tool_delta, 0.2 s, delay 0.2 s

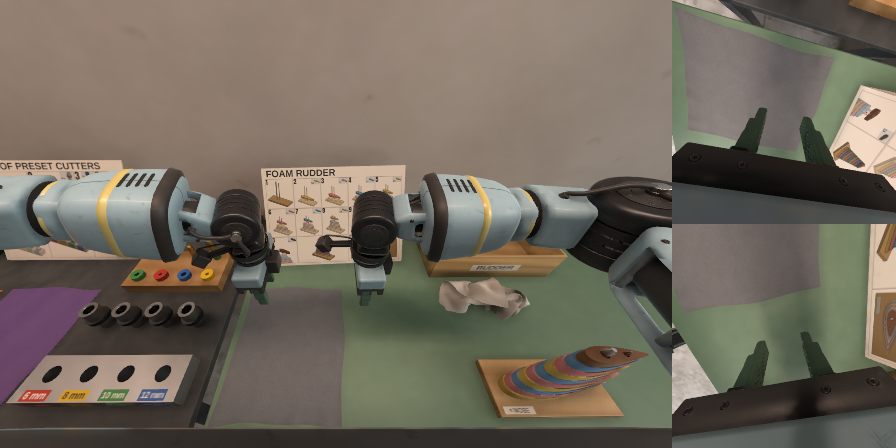R 60 445 263, 0 100 0, -3 0 100, 44. L -154 442 265, 0 100 1, -2 -1 100, 44. Base. Head 0 43. Camera 587, 0 68 73, 100 0 0

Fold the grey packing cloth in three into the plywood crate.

R555487558500500498500 L557488559500500499500 B500500500 E500499
